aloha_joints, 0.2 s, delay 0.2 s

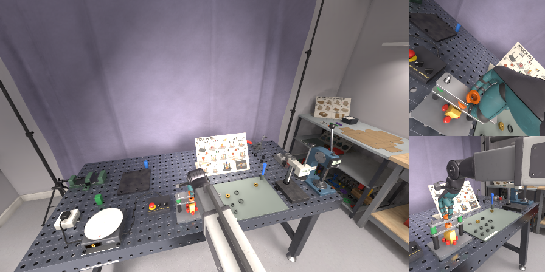R joints -13 90 97 -5 -53 9, 721 154 1008, 0 0 -100, 100 10 0, 25, tips 15 24 121, 24 65 123, 7 64 123, -8 29 64, -17 31 56. Torso joints 712. Base. Camera 45 161 1720, 88 -11 -47, -12 -99 0
[-0.220, 1.565, 0.097, -0.086, -0.929, 0.152, 0.27, 0.015, 0.024, 0.121, 0.024, 0.065, 0.123, 0.007, 0.064, 0.123, -0.008, 0.029, 0.064, -0.017, 0.031, 0.056, 0.712, 0.000, 0.000, 0.000]

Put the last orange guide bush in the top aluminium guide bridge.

[-0.221, 1.566, 0.098, -0.086, -0.930, 0.151, 0.27, 0.015, 0.023, 0.121, 0.024, 0.065, 0.122, 0.007, 0.064, 0.123, -0.008, 0.029, 0.064, -0.017, 0.031, 0.057, 0.712, 0.000, 0.000, 0.000]
